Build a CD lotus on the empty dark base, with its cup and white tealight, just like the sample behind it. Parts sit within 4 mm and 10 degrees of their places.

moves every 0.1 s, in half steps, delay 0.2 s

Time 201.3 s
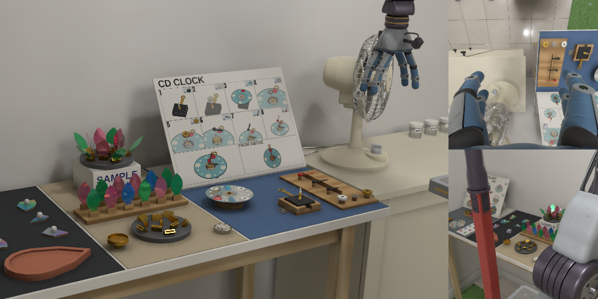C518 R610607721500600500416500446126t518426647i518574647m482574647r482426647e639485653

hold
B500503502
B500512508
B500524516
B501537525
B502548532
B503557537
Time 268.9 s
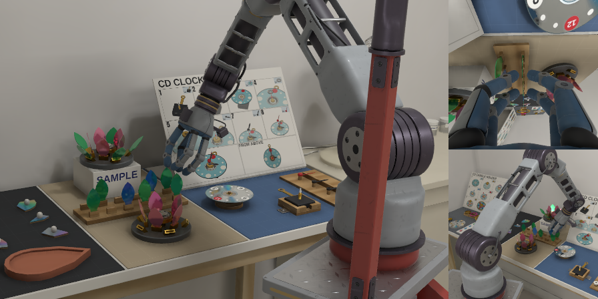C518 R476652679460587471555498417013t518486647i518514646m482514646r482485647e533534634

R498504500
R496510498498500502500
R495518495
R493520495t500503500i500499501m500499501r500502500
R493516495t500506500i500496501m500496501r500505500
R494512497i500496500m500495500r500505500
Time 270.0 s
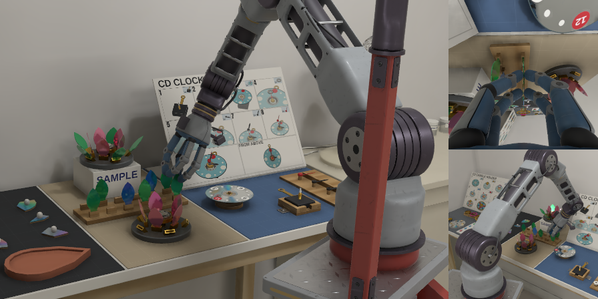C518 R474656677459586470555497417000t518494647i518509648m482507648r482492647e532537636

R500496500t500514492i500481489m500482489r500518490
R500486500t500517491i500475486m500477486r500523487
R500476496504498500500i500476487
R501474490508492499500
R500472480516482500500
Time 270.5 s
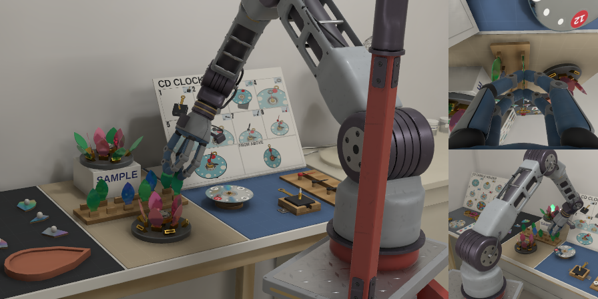C518 R474655677459586470555498417000t518496646i518507646m482504646r482494645e532536635

R500468466526472499500
R500462452536460498500
R501462442543452495500
R504464436545446493500
R506466432543444491500
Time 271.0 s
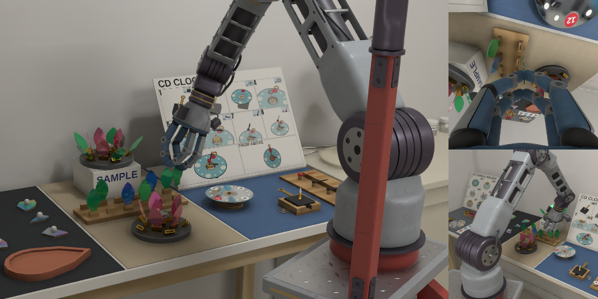C518 R475647670465592481573514433000t518496646i518507646m482504646r482494645e532525625

R506472432542442489500
R506476432542442485500
R506480432540440483500
R506484434537442478500
R508490436535442476500
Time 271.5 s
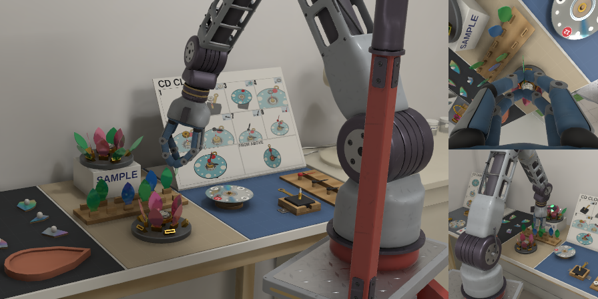C518 R477639653478597504596522484000t518496646i518507646m482504646r482494645e533510605

R508494436533442474500
R510498439532442472500
R507502440532442468500
R507508442530442465500
R507512444529442463500
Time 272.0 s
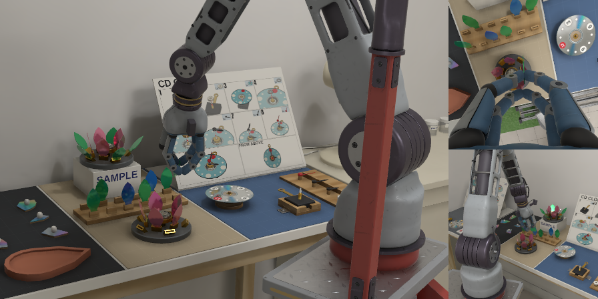C518 R480638636493596528591494542000t518496646i518507646m482504646r482494645e532503586

R506518448525444459500
R506522450524446457500
R504526452522448454500
R504528452522448452500
R501536456518450450500
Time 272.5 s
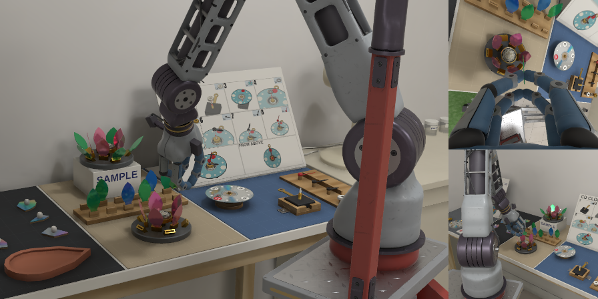C518 R482642623507587549552455572000t518496646i518507646m482504646r482494645e522506577

R501540460517452448500
R500542464515456447500
R498542468512460449500
R497540475510466455500
R496536483509474463500
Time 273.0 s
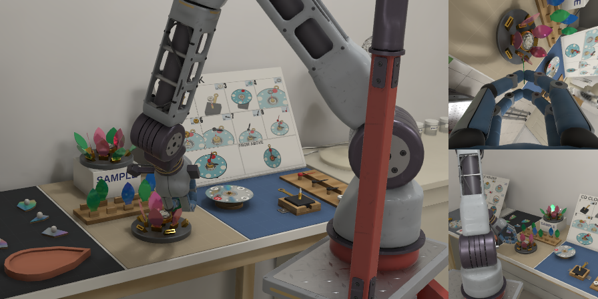C518 R483650614518574565500434575000t518496646i518507646m482504646r482494645e507514570

R497528492505484474500
R496520500502492486500
R498512504501496494500
hold
hold
